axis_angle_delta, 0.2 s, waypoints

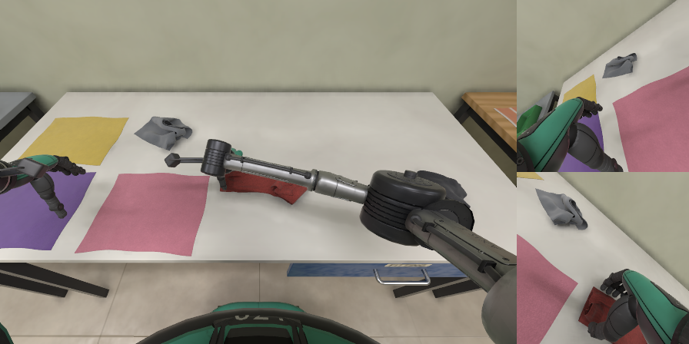R 494 101 838, -1 0 -100, 100 1 -1, 61, tips 15 9 124, 21 85 125, 4 85 125, -13 86 121, -27 87 109. L 375 438 938, 0 -1 -100, -98 -18 0, 96, tips 15 12 123, 21 -106 124, 4 -106 125, -12 -107 122, -28 -105 102. Base. Head 0 49. Camera 104 0 1359, 61 0 -79, 0 -100 0

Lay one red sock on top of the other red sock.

right position: 0.2 0.0 -1.6; rotation: -0.02 0.02 1.00 0.1; thumb: 0.0 0.0 0.0; index: 0.0 0.0 0.0; middle: 0.0 0.0 0.0; ring: 0.0 0.0 0.0; little: 0.0 0.0 0.0
left position: 0.0 0.0 0.0; rotation: 0.02 -0.03 -1.00 0.5; thumb: 0.0 0.1 0.0; index: 0.0 0.0 0.0; middle: 0.0 0.0 0.0; ring: 0.0 0.0 0.0
base: 0.0 0.0 0.0
